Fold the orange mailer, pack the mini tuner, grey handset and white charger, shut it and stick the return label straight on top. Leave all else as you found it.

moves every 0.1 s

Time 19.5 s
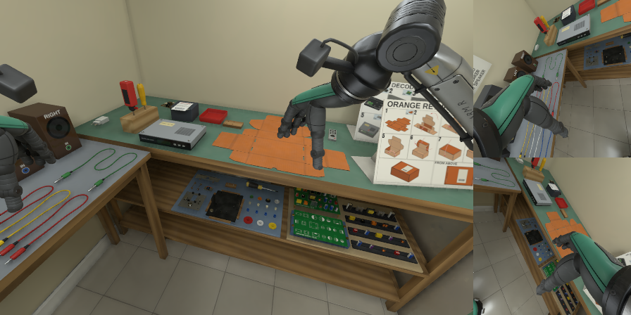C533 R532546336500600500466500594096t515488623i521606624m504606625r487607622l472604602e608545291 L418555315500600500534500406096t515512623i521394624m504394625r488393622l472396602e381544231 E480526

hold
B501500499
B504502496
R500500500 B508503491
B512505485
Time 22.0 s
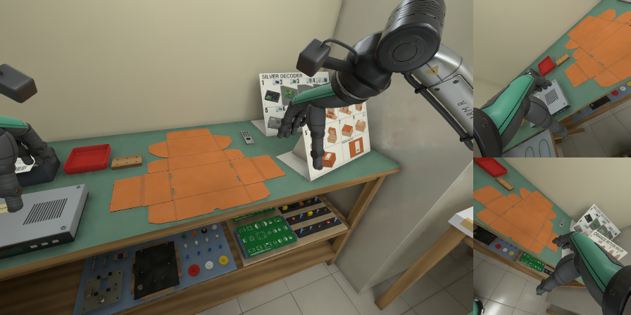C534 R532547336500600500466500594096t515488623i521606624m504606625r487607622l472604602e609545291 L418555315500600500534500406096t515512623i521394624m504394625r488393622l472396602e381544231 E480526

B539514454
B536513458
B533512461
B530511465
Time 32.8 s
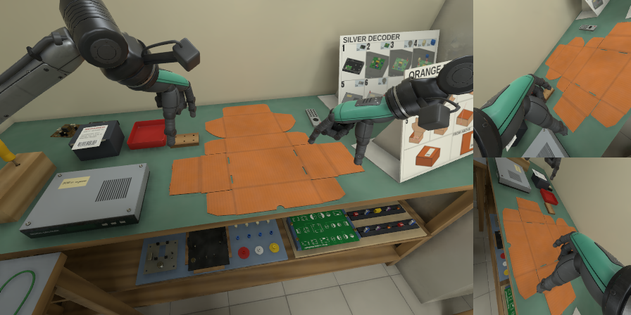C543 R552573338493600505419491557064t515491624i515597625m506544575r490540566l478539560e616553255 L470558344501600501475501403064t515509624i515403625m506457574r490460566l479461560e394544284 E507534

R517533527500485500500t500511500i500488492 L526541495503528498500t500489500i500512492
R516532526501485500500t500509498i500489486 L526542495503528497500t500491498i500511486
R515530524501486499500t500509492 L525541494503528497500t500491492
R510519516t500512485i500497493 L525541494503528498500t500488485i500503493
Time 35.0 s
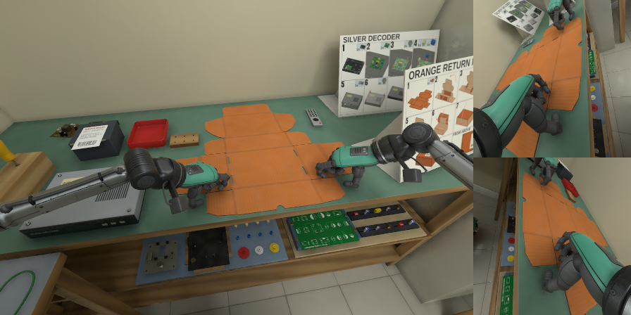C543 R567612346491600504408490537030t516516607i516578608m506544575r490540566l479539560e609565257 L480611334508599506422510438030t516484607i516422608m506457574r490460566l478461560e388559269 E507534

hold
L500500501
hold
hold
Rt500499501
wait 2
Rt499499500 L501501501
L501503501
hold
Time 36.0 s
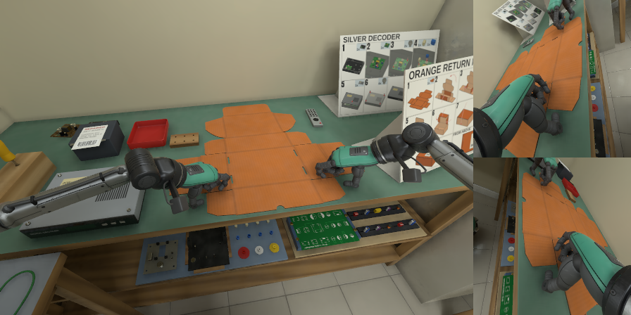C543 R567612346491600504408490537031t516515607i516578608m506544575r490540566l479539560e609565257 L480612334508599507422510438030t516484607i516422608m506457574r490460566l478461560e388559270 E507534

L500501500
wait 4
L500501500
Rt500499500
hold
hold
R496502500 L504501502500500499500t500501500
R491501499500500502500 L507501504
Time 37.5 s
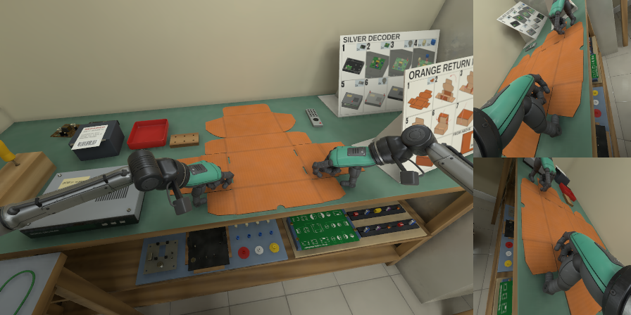C543 R563611345485599507408484537033t514513608i516578608m506544575r490540566l479539560e609567255 L483610335513599511423517439033t514487608i516422608m506457574r490460566l478461560e389561270 E507534

R491491493502502508500t503503499 L500491501504503494500
R488493486502505505500 L496494500502505496500t504496499
R483497478501508502500t505504498 L490496501501508498500t505496498
R479499473500510501500t506505498 L486498501501510498500t506495498
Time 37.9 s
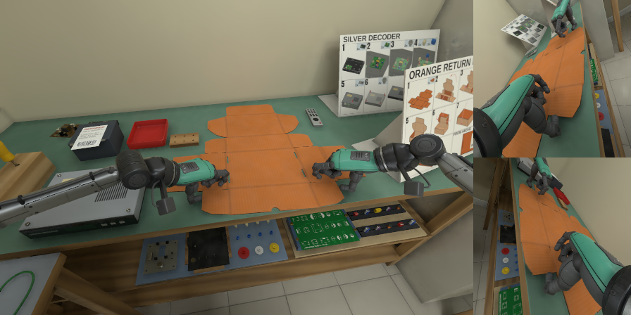C543 R561609341481598510412478542033t513513608i516578608m506544575r490540566l479539560e613567248 L480609336517598512420521445033t513488609i516422608m506457574r490460566l478461560e385557267 E507534

R476500470499511501500e517491471 L484498503501511499500t506495497
R475500470500511501500t507505497 L485499503500511499500t506494497
R475500472500510501500t507505497 L488499503500510499500
R477500476499509502500t508505497 L491499502500508498500t505495497
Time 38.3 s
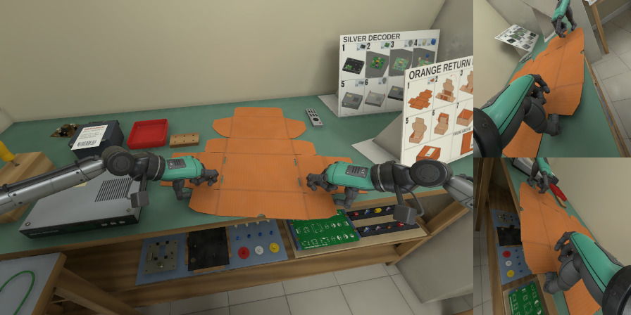C543 R553609329483598513419479555032t513514608i516578608m506544575r490540566l479539560e619563238 L472608337519598510412522459031t514485608i516422608m506457574r490460566l478461560e383554265 E507534

R483500485499506502500t508505497 L497499501500505498500
R488500493 Lt506495497
Rt508505497
Rt508506496
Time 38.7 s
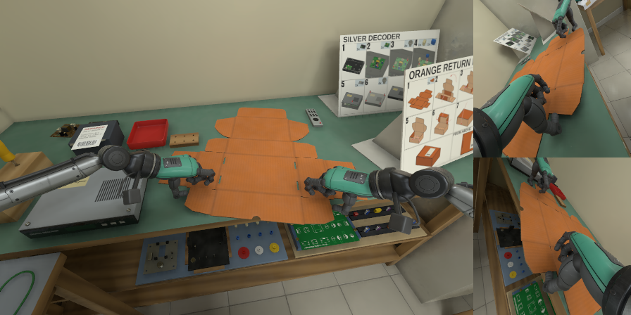C543 R552609327483598513421479558031t514515608i516578608m506544575r490540566l479539560e620561235 L470608338520598509410522462031t514485607i516422608m506457574r490460566l478461560e383554265 E507534

hold
R491494499501501504500t508506496 L508495497501499497500t507496497
R490486499504501507500t508505496 L510488497502499493500
R486479499506500509500 L514480496503499490500t507495496
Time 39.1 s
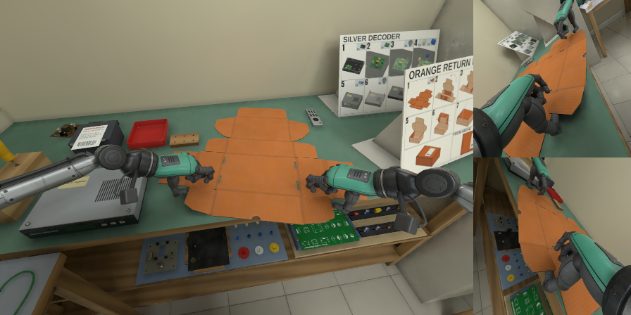C543 R552606327480597516422475557030t516516607i516578608m506544575r490540566l479539560e621561234 L470606338523597511411525462031t514485607i516422608m506457574r490460566l478461560e382553264 E507534

R481477499505500509500 L519477495503499490500
R474478500504500508500 L525478495503499491500t507496497
R468482502503501507500 L531483495502500493500t507499498e504502507
R463488504503503505500t506498499 L535488496501497494500t506503500
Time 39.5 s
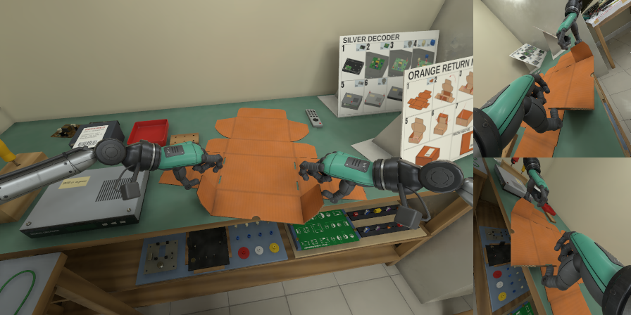C543 R543594328470593522425463555022t519524603i516578608m506544575r490540566l479539560e621560234 L480594337534593515415537463023t519477604i516422608m506457574r490460566l478461560e382552265 E507534

R460493504502507504500t505495501 L539492496501493496500t505506501
R462500504501512502500t503493501 L537499497501488498500t503507502
R469507505501516501500t502492502 L530505499501483499500t502507501
R476510505501519500500t498493501 L523509500501480499500t498506500e516532502
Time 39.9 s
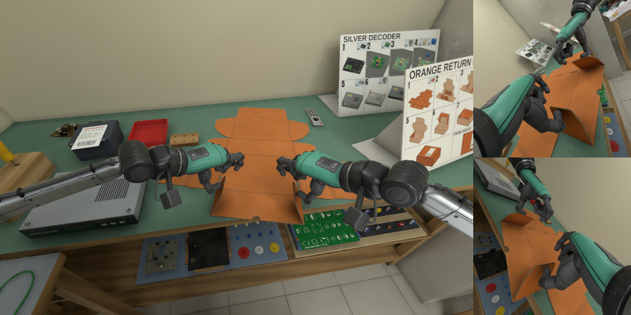C543 R529595330473592528436461566028t523518606i516578608m506544575r490540566l479539560e616567239 L493595336533592521423539449029t522483606i516422608m506457574r490460566l478461560e387556269 E507534

R481518504500522500500t497494500 L519516502500478500500t497504500e522544497
R484524505498524499500t496496500 L515523504499476501500t498504500
R490527505498521498500 L509526504498477502500t497503499
R495528504498517498500t497498499 L505527503498482502500t497502499
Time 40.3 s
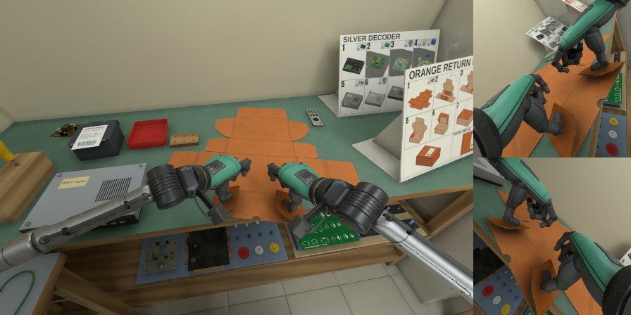C543 R524604332483593533458463583032t519514607i516578608m506544575r490540566l479539560e605582239 L499604337524593528441537428032t519486607i516422608m506457574r490460566l478460560e396573268 E507534

R498519501499510498500t497498499 L502519502499490502500t497501499
R499508500t497499499 L500509501500496501500t497501499
Rt498498499 Lt498500499
R501504501500499500500 L499500501500501500500
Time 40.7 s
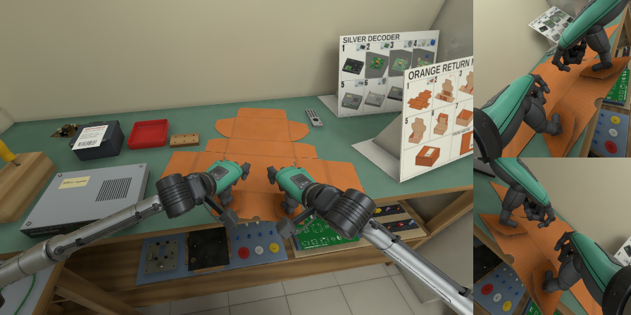C543 R524606332486593533463464585031t516516607i516578608m506544575r490540566l479539560e601586239 L499607338521593529445536425032t516486607i516422608m506457574r490460566l478460560e399578267 E507534

R507489499501492501500 L494485501501508499500
R516471498503485502500 L486468500503516499500t499500499
R526466496502481501500t500498499 L475467500502520500500
R533475493500480500500t501500499 L468477498499520501500t500500499
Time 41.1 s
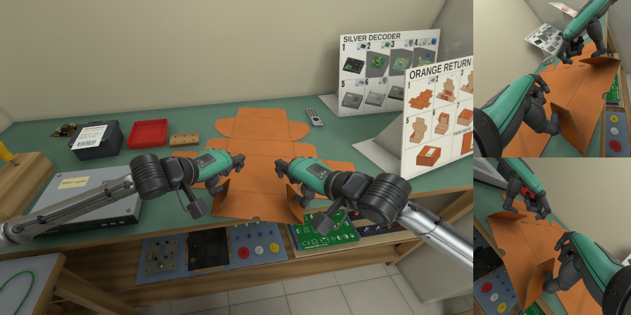C543 R530598330479593531447463576032t515514607i516578608m506544575r490540566l479539560e611575238 L492597337527593526431537438031t515485607i516421608m506457574r490460566l478460560e391567268 E507534

R537483496498481499500t501501500 L464486503498519502500t501500500
R539488513497484497500 L466490520497517503500
R537492532495486496500 L472493540496514505500
R532494549494489496500 L480494555496512506500
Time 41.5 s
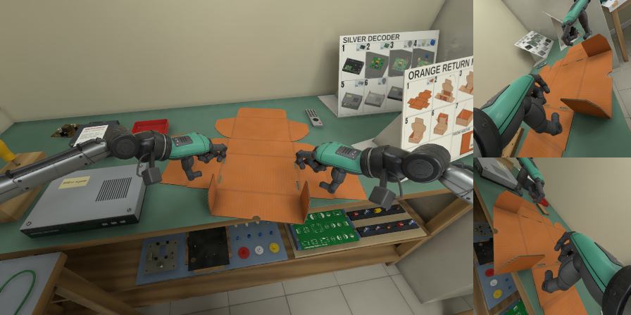C543 R545594337478595521430469564031t516515607i516578608m506544575r490540566l479539560e619562241 L479594347526595516418531452031t516485607i516422608m506457574r490460566l478460560e386554270 E507534

R527495557494491495500 L487497561496509506500
R523505559495496494500 L491506562496504506500
R521515557495500494500 L493516561496498507500
R521523556495503493500 L493524560496495508500
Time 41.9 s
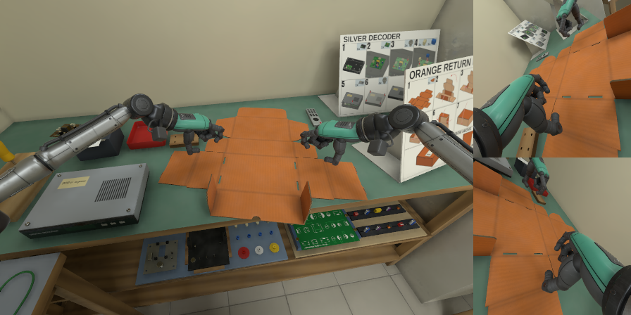C543 R554597360484598512424480562031t516515607i516578608m506544575r490540566l479539560e607564260 L475597371519598508414520454031t516485607i516421608m506457574r490460566l478460560e401558285 E507534

R521525556495504493500 L493526559497494508500e549496536
R518526548496504494500 L494526551497495507500
R513525537497504495500 L496525540498495506500
R507524520 L499525521
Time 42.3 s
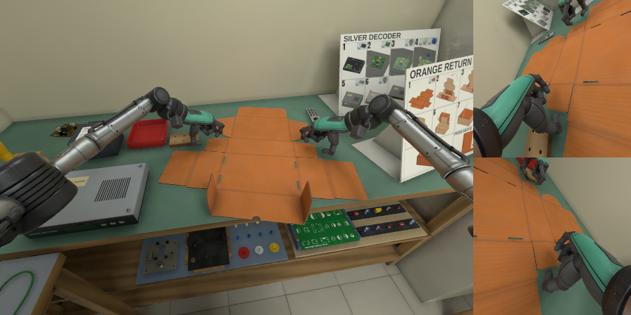C543 R560607378490599506426489566031t516515607i516578608m506544575r490540566l479539560e591560277 L473607390510599504415511448031t516485607i516421608m506457574r490460566l478460560e421556297 E507534

R503522507 L500522507
R501515500501501498500 L500515500
hold
hold
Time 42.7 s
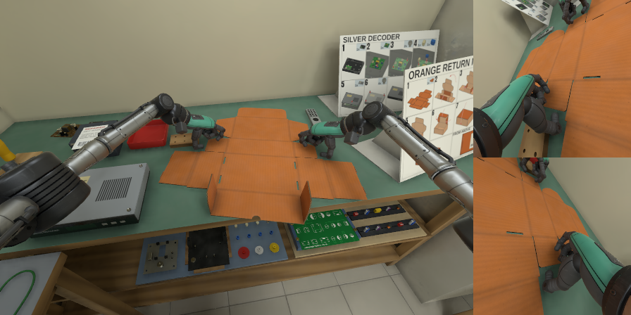C543 R561612379492599507426490567030t515516607i516578608m506544575r490540566l479539560e588561280 L473611391509599505415510448030t515484607i516421608m506457574r490460566l478460560e425557299 E507534

hold
R497502502 L503503500t501500500
R493501502501500501500t501500500 L507501500501500499500
R490500502502500502500 L510501499502500498500
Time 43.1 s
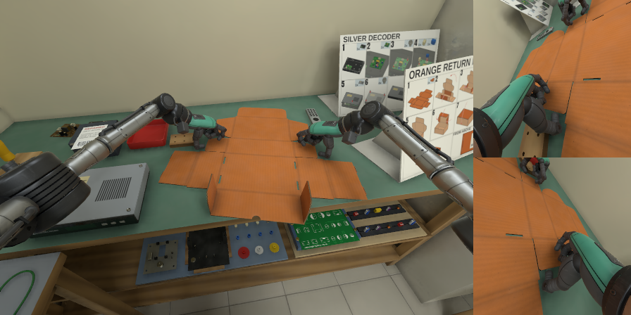C543 R559612379492599508426489566030t515516607i516578608m506544575r490540566l479539560e587561279 L475611391509599506415511448030t515484607i516421608m506457574r490460566l478460560e425557299 E507534

R491499501503501503500 L509499499502500496500t502500500
R493495501505501505500 L507494498503500494500t502500500
R493489501506500508500t503501499 L507489499505500491500
R492483501508500510500t504502499e511506490 L507483499507499489500t504498499
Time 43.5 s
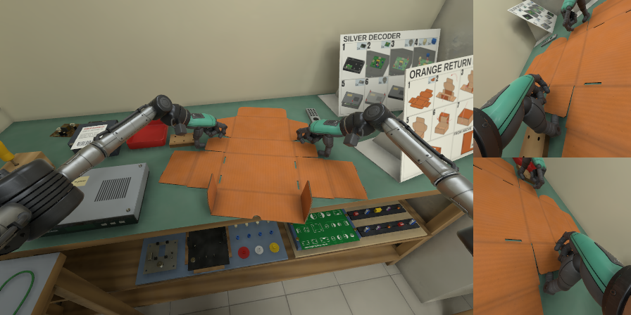C543 R558609380485598514428479566033t513513608i516578608m506544575r490540566l479539560e589563277 L476608391518598511417521449033t513487608i516421608m506457574r490460566l478460560e422559296 E507534

R490477500509500510500t505503498 L509478498507499488500t505497499
R485474500508500509500t506504498 L515473496506500489500t506496498
R478472501506500508500t507505498 L522472496504500491500t507495498
R468476503505500507500t508505498 L531475495503500493500t508495498e498499499
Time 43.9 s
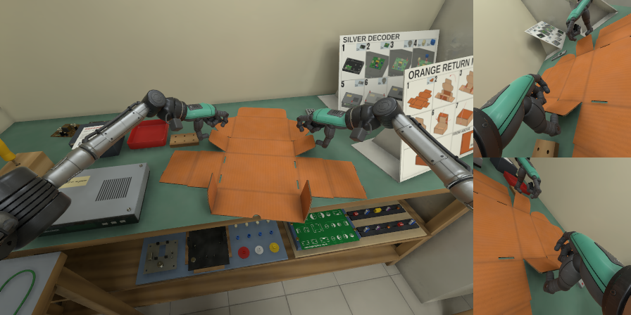C543 R554598381476594523430466563031t513515607i516578608m506544575r490540566l479539560e593564274 L479598391529594518420534451031t513485607i516421608m506457574r490460566l478460560e417561295 E507534

R461484505504502506500 L538483496503498494500e501500501
R457495507503508504500t506500499 L543494497502493496500
R457506507501514502500 L543505497501487498500t504502500
R463519507499521500500t502496501 L539518498499480500500
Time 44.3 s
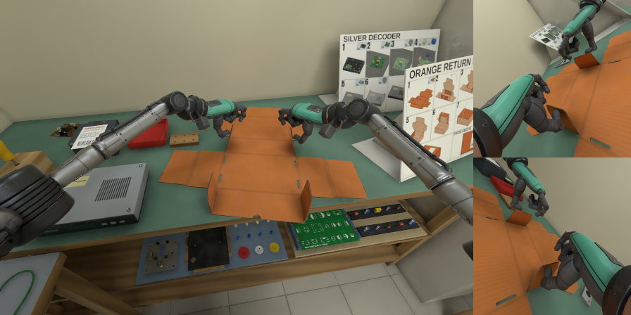C543 R539594382474592529438461568027t520519606i516578608m506544575r490540566l479539560e591566274 L495593389531592523426539445027t520481606i516421608m506457574r490460566l478461560e419560295 E507534

R470526508499525499500t500496501 L532526500499477501500t500503501
R481531505499522499500t499496501 L521530500499479501500t499503501
R488531503499517499500t498497500 L512531500499484502500t498503501
R496521502499510499500t498498500 L505523501499490501500t497502500
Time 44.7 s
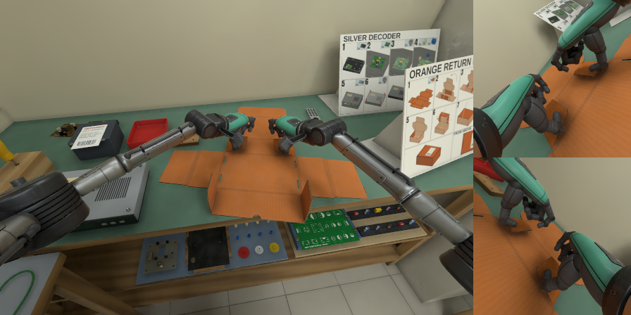C543 R530606385485593533461464585030t519516607i516578608m506544575r490540566l479539560e586571274 L504606389522593529444536426030t519484607i516421608m506457574r490460566l478460560e423564295 E507534

R498510501t497498500 Lt497502500
Lt497501500
R502502500t498498500 L499500500500501500500
R508487499501494500500t498498500 L493485500501506500500t498501500
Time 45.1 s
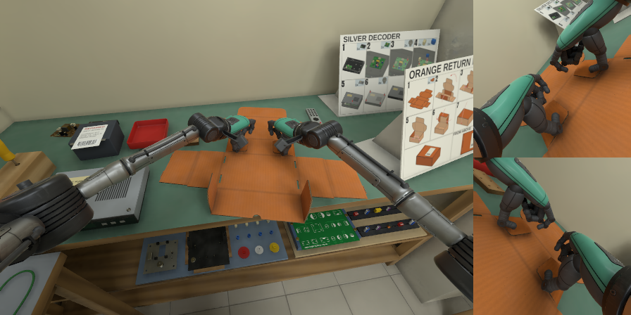C543 R530606385485593533462464585031t517515607i516578608m506544575r490540566l479539560e585572274 L504606389522593529445536425031t516485607i516421608m506457574r490460566l478460560e425565295 E507534

R517470497502488501500 L483468501502512499500
R532463494501483501500 L468464502501516499500
R545471490499480499500t500501500 L455472501499519501500t501499500
R551483483497480498500 L447484495497520503500
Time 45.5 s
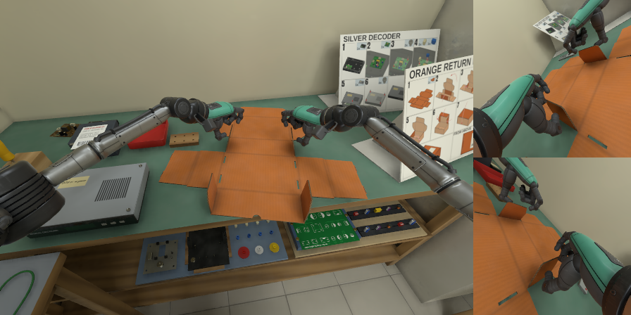C543 R543595382479593529443464574031t515515607i516578608m506544575r490540566l479539560e594565273 L491594390527593524429536439031t515485607i516421608m506457574r490460566l478460560e416558295 E507534

R549492475495481497500 L447492487496520504500
R547498466494482495500 L447498479496519506500
R545499461494483494500 L448500474496518507500
R543506459494485494500 L450507474496516507500e479494488
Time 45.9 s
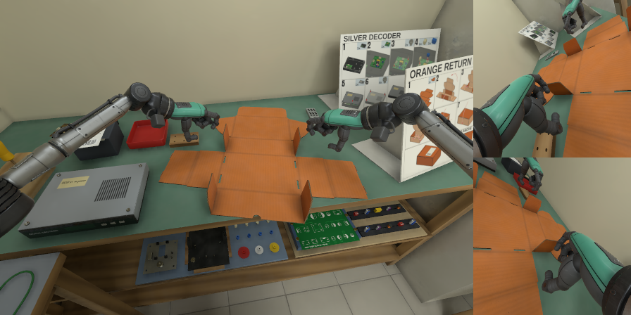C543 R562594368480597517425474561031t515515607i516578608m506544575r490540566l479539560e603562267 L470594381523597512414526457030t516484607i516421608m506457574r490460566l478460560e407557290 E507534

R541515461494488494500 L452516477496513508500e482495489
R541522462495489493500 L453522479496511508500e484497489
R540523463495490493500 L455524480497510508500
R533522469495491494500 L463523484497508507500
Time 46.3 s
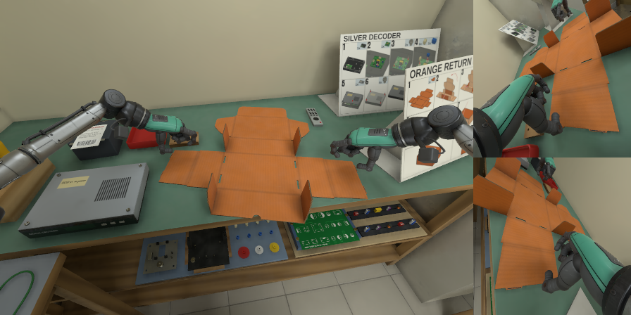C543 R578603353488599508415486551031t515515607i516578608m506544575r490540566l479539560e611561258 L451603372514599505406515469030t516484607i516421608m506457574r490460566l478461560e400555285 E507534

R523522477496494495500 L473522488498506505500
R511522488498496497500e503500494 L487522493
R503521495 L496521498499501501500
R499513500 L501514500
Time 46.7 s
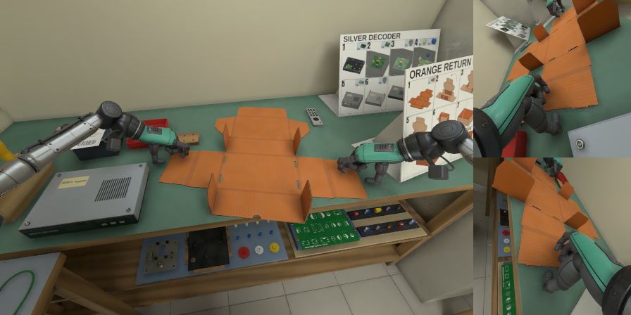C543 R582612348491599505412490547031t515515607i516578608m506544575r490540566l479539560e612562255 L446611370511599503404511473030t516484607i516421608m506457574r490460566l478460560e399557284 E507534

R499506500
hold
Rt501500500
hold
R497503501 L503503500
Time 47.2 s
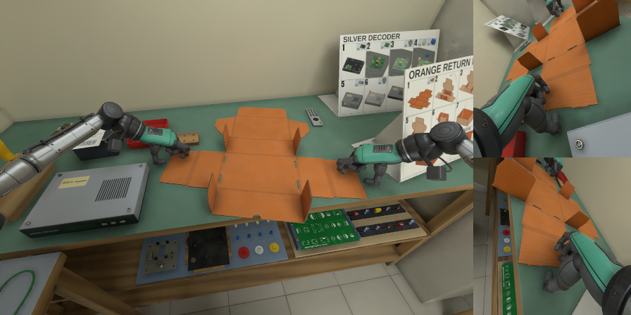C543 R582612349491599505412490547030t515516607i516578608m506544575r490540566l479539560e612562255 L446611370510599503404510473030t516484607i516421608m506457574r490460566l478460560e400558285 E507534

R494502501500500501500 L506502499500500499500
R490502501500500502500 L509502498500500498500
R490501501501500503500 L510501498501500497500t501501500
R490499500502500505500 L509499498501500495500
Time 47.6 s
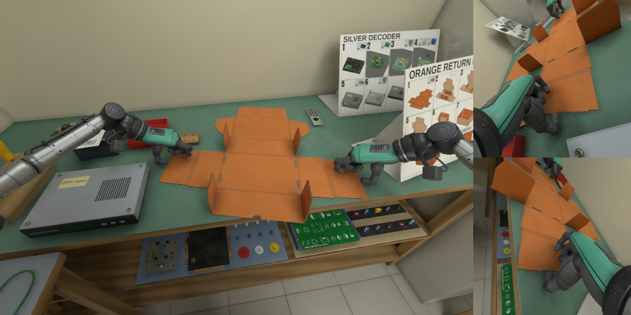C543 R580612349491599505412489547030t515516607i516578608m506544575r490540566l479539560e612562255 L448611369511599503404511473030t515484607i516421608m506457574r490460566l478460560e400558284 E507534

R493494500504500507500t502500500 L507494499502500492500
R493488500505500510500 L506488499502500490500
R493482501506500511500 L506481499503500488500t503497499
R491477500505500511500t503504498 L509476498503500488500t503496498
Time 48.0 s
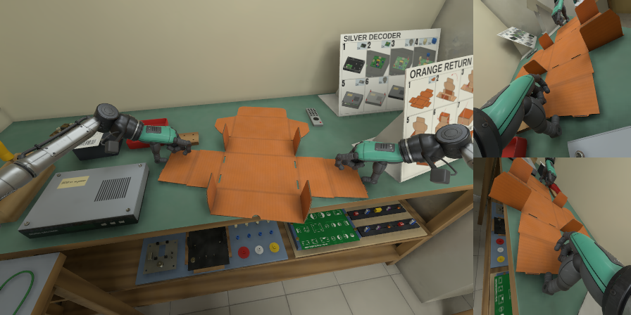C543 R579608348481598510414478546034t515512609i516578608m506544575r490540566l479539560e613563252 L449608369520598506406521473034t514488608i516421608m506457574r490460566l478460560e398559282 E507534

R486474501505500510500t503505497 L514474497503500489500t504495498
R482474501504500508500t504506497 L519474497502500491500t504494497
R477478502503500507500t504507497 L523478497501500493500e497497499
R485488502 L515488498t505494498
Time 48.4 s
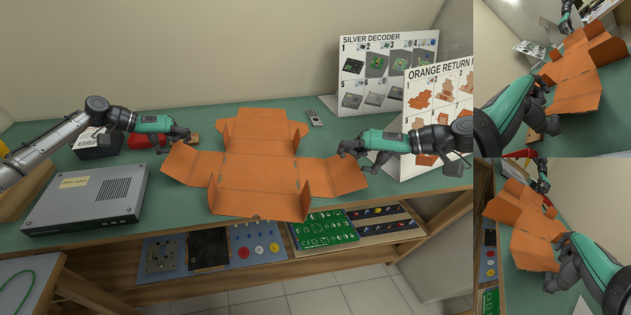C543 R575596350470594517417466544030t515516607i516578608m506544575r490540566l479539560e614563252 L453595369533594510410535474030t514484607i516421608m506457574r490460566l478461560e396558281 E507534

R507503500499500501500 L493503501499500499500
R513505500498500498500 L479511504499500501500t504499499
R492488503498500496500t501498500 L483507503t501501500
R462477507496499492500t499497501e496488518 Lt498503501
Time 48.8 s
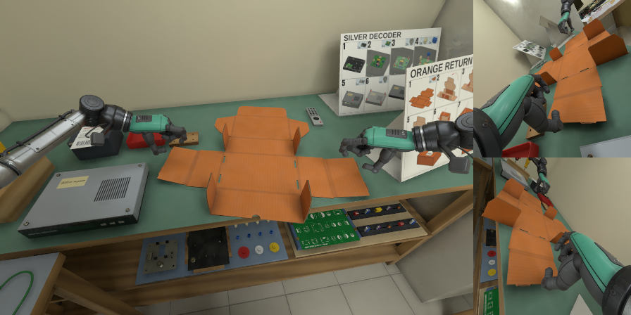C543 R576596349471594515417467544027t518519606i516578608m506544575r490540566l479539560e614562251 L449597369533594509410534474027t519481606i516421608m506457574r490460566l478461560e395557280 E507534

R442484510492499485500t498497501e486487532
R436498513490498481500e476489541 Lt498503501
R435507514491498482500e468492543
R440517512493499487500t499499500 L500508500
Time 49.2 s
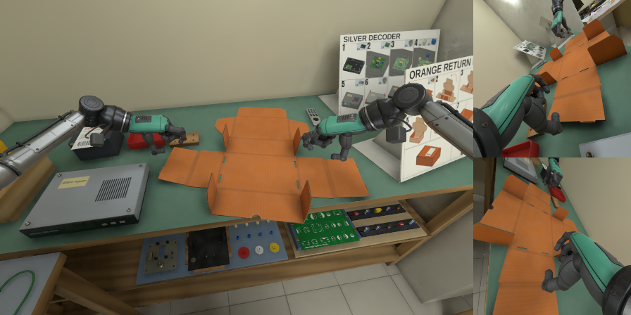C543 R552593354494600503411493544030t516516607i516578608m506544575r490540566l479539560e605558267 L449597369533594509410534474030t516484607i516421608m506457574r490460566l478460560e396558280 E507534

R444526508497500493500 L500522500500500499500
R454533505499500497500 L505527498500500498500
R466533504 L516515497500499498500
R479530503 L524491496501496500500
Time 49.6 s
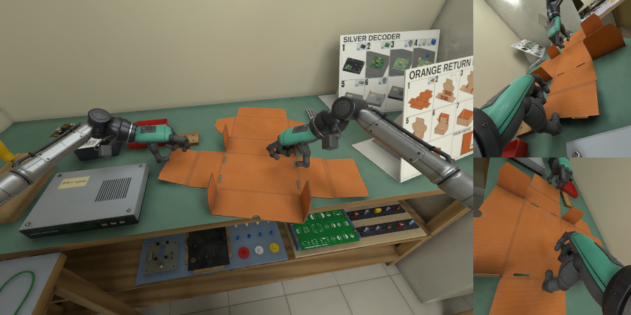C543 R533604356501600499410501544030t516516607i516578608m506544575r490540566l479539560e594561275 L451605369535593509410536474031t516485607i516421608m506457574r490460566l478460560e398561280 E507534

R488528501 L527468493500493501500
R494521499 L529453491500489501500e481481491
R498511499 L534448489500486500500e482477492
L542454487500484500500
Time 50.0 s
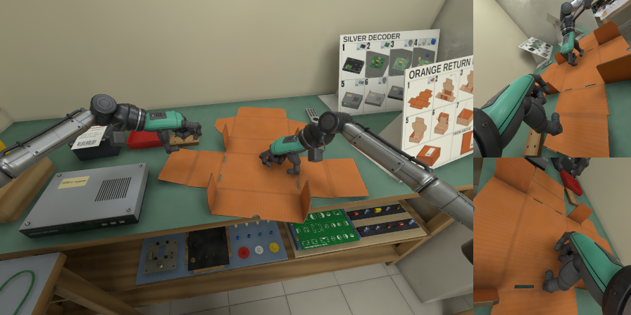C543 R529611357500600500410500544030t515516607i516578607m506544575r490540566l479539560e591565275 L463589366532594514415535462031t516485607i516421608m506457574r490460566l478460560e392555277 E507534

L549461487500483500500
Rt501499500 L555472487500484499500
L558482488500486499500
Rt502499500 L558493489499488499500
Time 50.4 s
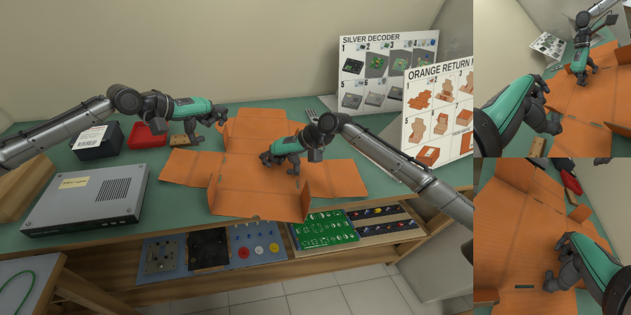C543 R529612357500600500410500544030t515516607i516578607m506544575r490540566l479539560e591565275 L485577361529593522425536445031t516485607i516421608m506457574r490460566l478461560e393551281 E507534

L556502491500490500500
L544505493500493499500
Ri499500501 L523504497
R499506499 L500495501
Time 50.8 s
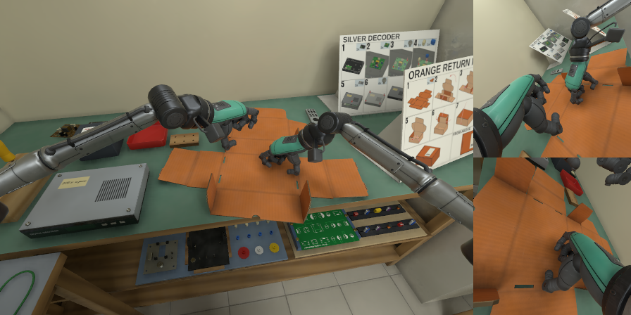C543 R529612357500600500410500544030t516516607i516578607m506544575r490540566l479539560e590565275 L502578358527593524430536438031t516485607i516421608m506457574r490460566l478460560e401554288 E507534

L482481503
L471470504
R500506499i499501501 L465466505
L469473504
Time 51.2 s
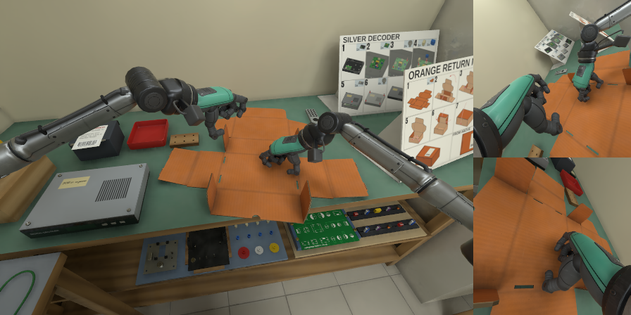C543 R529612357500600500410500544030t515515607i516578607m506544575r490540566l479539560e591565275 L493568359527593524431536438031t516485607i516421608m506457574r490460566l478460560e396550285 E507534

L482486502500500501500
Ri499502501 L495496501
Rt502500501
hold
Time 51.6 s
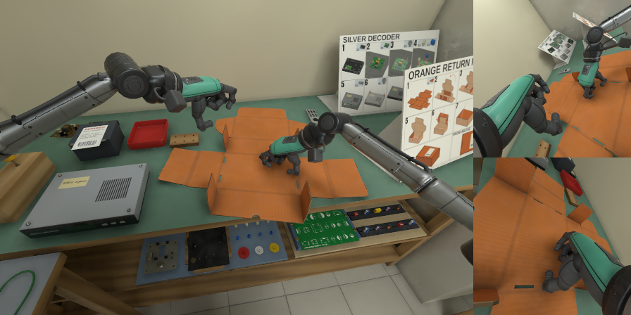C543 R529612357500600500410500544030t515516607i516578607m506544575r490540566l479539560e591565275 L488564359527593524431536438031t516485607i516421608m506457574r490460566l478460560e394548283 E507534

L497502502499501500500
L479511506498506502500
L458522511497512504500
L445531515496515505500
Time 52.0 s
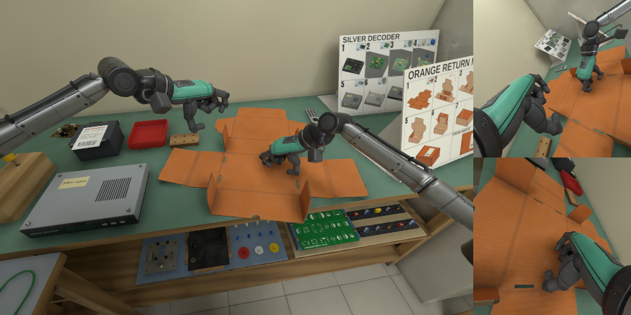C543 R529612357500600500410500544030t516516607i516578607m506544575r490540566l479539560e591565275 L483567360526594521427534441031t516485607i516421608m506457574r490460566l478460560e391548281 E507534

Rt502499500 L445535515496516506500e495503493
L449539515496517507500e502505501
Rt502499500 L453542514496517509500
Rt503499500 L458548513496516509500
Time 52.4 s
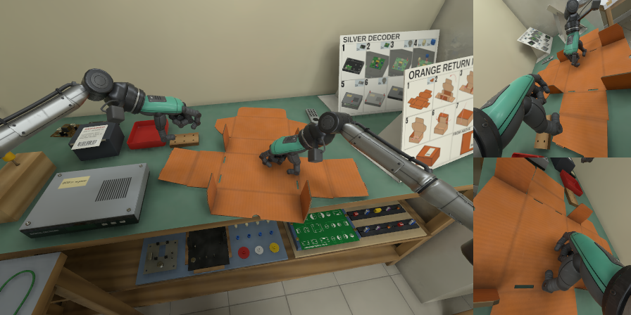C543 R529611357500600500410500544030t516516607i516578607m506544575r490540566l479539560e591565275 L459583366520598509411522459031t516485607i516421608m506457574r490460566l478460560e392550280 E507534

L462550512497514509500
L471551509497510507500
Ri499503500 L481549507498506505500
L493541504
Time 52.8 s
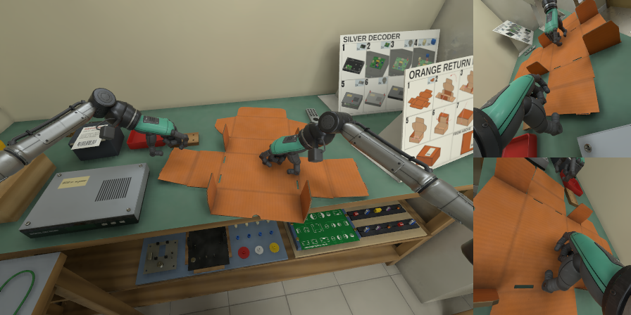C543 R529611357500600500410500544030t516516607i516578607m506544575r490540566l479539560e591565275 L446603369511599502405512473031t516485607i516421608m506457574r490460566l478460560e398555284 E507534

L502530501
L509515500501500499500
Ri499501501 L514505499502500497500e499502498
Ri499500501 L514497499503500492500
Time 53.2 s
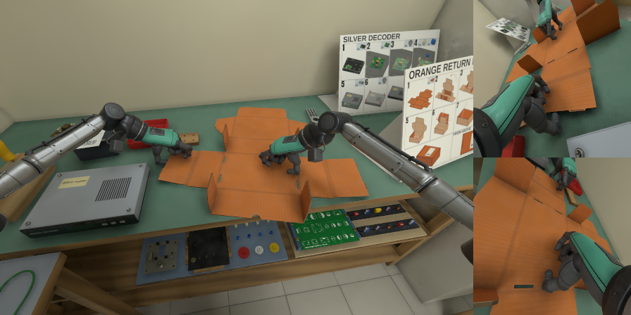C543 R529611357500600500410500544031t516516607i516580607m506544575r490540566l479539560e591564275 L449611369512599504404513473031t516485607i516422608m506457574r490460566l478460560e400558285 E507534

Rt502498500 L512493498503499488500
L510485499503499486500
L511476498504498486500
Ri500500501 L516464496503494490500
